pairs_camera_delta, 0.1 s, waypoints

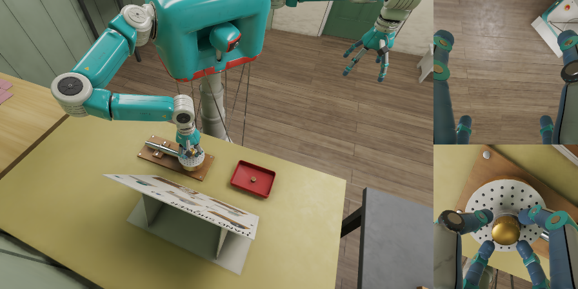R -98 24 853, 2 60 80, -80 -47 37, 41, tips 0 -27 123, 27 0 123, 0 27 124, -27 0 123. L 483 -260 755, 2 58 81, -90 37 -24, 126, tips 0 73 123, 73 0 123, 0 -73 123, -73 0 123. Base. Camera 792, -2 -59 -81

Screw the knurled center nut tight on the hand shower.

R: position x=+0 y=+1 z=+0 rotation rx=+0.0 ry=+0.3 rz=+0.3 grip=-13 thumb thumb_x=+0 thumb_y=+6 thumb_z=+0 index index_x=-5 index_y=+0 index_z=+1 middle middle_x=+0 middle_y=-6 middle_z=+0 ring ring_x=+6 ring_y=+0 ring_z=+0 | L: position x=+0 y=+0 z=+0 rotation rx=+0.0 ry=+0.4 rz=+0.5 | base forward=+0 left=+0 turn_left=+0.0
